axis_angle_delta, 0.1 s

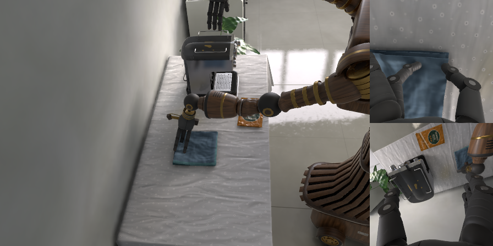R 665 26 520, 0 0 -100, 0 100 0, 126, tips 0 -75 145, 23 74 147, 0 74 147, -23 74 147. L 784 308 25, 30 9 -95, 29 -96 0, 39, tips 0 29 145, 23 -103 129, 0 -28 147, -23 -103 129. Camera 150 1282 1290, 37 -59 -71, -90 -42 -12

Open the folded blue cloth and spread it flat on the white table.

right position: 0.1 0.0 0.0
left position: 0.0 0.0 0.1; rotation: 0.09 0.99 0.08 0.1; gripper: 3.8; thumb: 0.0 -0.2 0.0; index: 0.0 0.0 0.0; middle: 0.0 0.2 0.0; ring: 0.0 0.0 0.0
